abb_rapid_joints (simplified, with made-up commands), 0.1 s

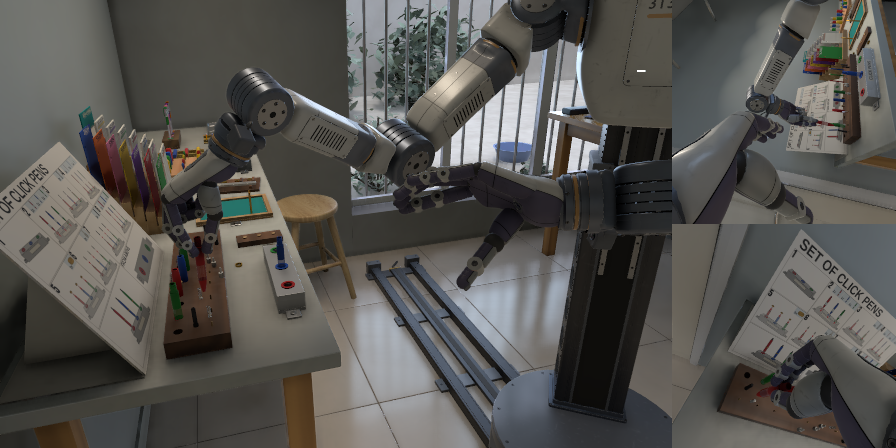R joints 33 36 15 76 -1 -87 35, 563 -635 155, 1 -1 -100, 45 -90 1, 4, tips 15 36 125, 24 52 126, 6 58 126, -10 41 61, -21 40 55. L joints 53 -6 -61 63 108 -32 -110, 563 -299 208, 48 -71 -52, 51 71 -49, 96, tips 15 12 123, 21 -106 124, 4 -106 125, -13 -107 122, -28 -104 102. Torso joints 716. Base. Camera 1085 -207 453, -85 -35 -39, -36 93 -4
T_ROB_R: MoveAbsJ [33.1,35.5,14.8,75.6,-1.3,-87.4,35.4], v10, fine, tool0;
T_ROB_R: g_MoveTo 4.0;
T_ROB_R: Set_thumb [14.9,36.0,125.0];
T_ROB_R: Set_index [24.0,52.3,125.5];
T_ROB_R: Set_middle [6.4,57.6,125.8];
T_ROB_R: Set_ring [-9.7,40.9,61.0];
T_ROB_R: Set_little [-21.2,40.2,55.0];
T_ROB_L: MoveAbsJ [53.4,-6.2,-61.4,62.9,107.9,-32.4,-110.2], v10, fine, tool0;
T_ROB_L: g_MoveTo 96.0;
T_ROB_L: Set_thumb [15.1,12.0,123.1];
T_ROB_L: Set_index [21.1,-105.7,124.2];
T_ROB_L: Set_middle [4.0,-106.2,125.3];
T_ROB_L: Set_ring [-12.5,-106.9,121.5];
T_ROB_L: Set_little [-28.1,-104.4,102.2];
Set_torso [716.3];
Set_base [0.0,0.0,0.0];

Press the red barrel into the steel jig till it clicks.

T_ROB_R: MoveAbsJ [21.4,35.7,21.2,90.4,7.1,-90.6,28.1], v600, fine, tool0;
T_ROB_R: g_MoveTo 0.0;
T_ROB_R: Set_thumb [15.8,43.9,123.0];
T_ROB_R: Set_index [23.4,49.2,124.5];
T_ROB_R: Set_middle [6.2,53.3,124.1];
T_ROB_R: Set_ring [-9.7,41.9,59.0];
T_ROB_R: Set_little [-21.1,40.2,54.2];
T_ROB_L: MoveAbsJ [53.4,-6.2,-61.4,63.0,107.8,-32.3,-110.1], v10, fine, tool0;
Set_base [0.1,0.1,0.0];
